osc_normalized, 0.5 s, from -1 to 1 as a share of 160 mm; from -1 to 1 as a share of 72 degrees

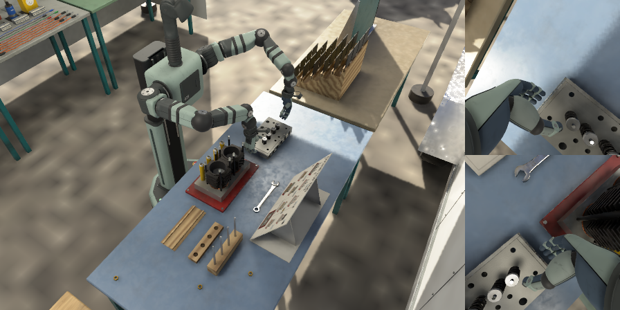R 483 64 89, 3 74 -67, -2 -67 -74, 58, tips 12 4 105, 18 75 105, 3 75 105, -11 75 103. L 489 317 89, -3 -74 -67, -2 -67 74, 58, tips 13 -4 104, 18 -74 105, 3 -74 105, -11 -75 102. Base. Camera 1120 -1075 1428, -39 55 -74, 83 56 -1

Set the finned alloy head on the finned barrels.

[0.002, 0.039, -0.138, 0.004, -0.004, 0.014, -0.44, 0.000, 0.000, 0.000, 0.000, 0.000, 0.000, 0.000, 0.000, 0.000, 0.000, 0.000, 0.000, -0.008, -0.030, -0.136, 0.000, 0.000, 0.003, -0.42, 0.000, 0.000, 0.000, 0.000, 0.000, 0.000, 0.000, 0.000, 0.000, 0.000, 0.000, 0.000, 0.000, 0.000, 0.000]
